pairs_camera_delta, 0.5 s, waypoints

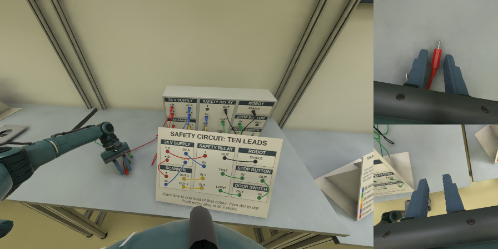R 441 52 287, 4 42 91, 100 4 -6, 22. L -285 213 632, 37 91 19, -77 41 -48, 25. Base. Head 5 40. Camera 585, 0 -77 -64

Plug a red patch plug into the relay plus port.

R: position x=+0 y=+0 z=+0 | L: position x=+0 y=+0 z=+0 grip=-25 | base forward=+0 left=+0 turn_left=+0.0
